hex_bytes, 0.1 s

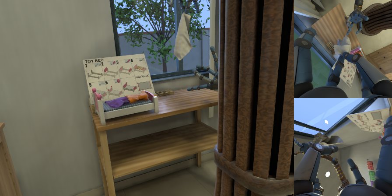R 282 166 1174, -79 -51 33, -48 18 -86, 50, tips 0 -35 179, 146 0 158, 0 35 179, -146 0 157. L 240 -173 1281, 0 100 0, 57 0 -82, 0, tips 0 12 182, 115 0 177, -1 -7 182, -115 0 177. Base. Camera 1144, -2 26 97, 100 8 0

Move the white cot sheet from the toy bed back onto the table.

8047FD81B7FF7EA813BE3800800800800800800800800800800800800800800800800800800FFF800800800800800800800800800800800800800800800
